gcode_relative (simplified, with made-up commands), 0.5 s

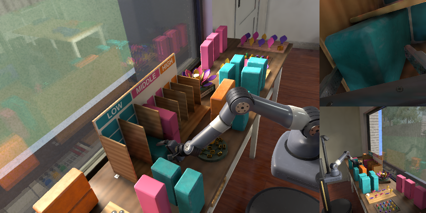R 692 307 74, 84 0 -54, 54 1 84, 110. Base. Camera 59 1001 1094, 53 -61 -60, -82 -56 -16

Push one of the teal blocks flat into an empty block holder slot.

G91 G1 X-25.8 Y0.4 Z1.0 A-0.3 B8.6 C-0.1 S110.0
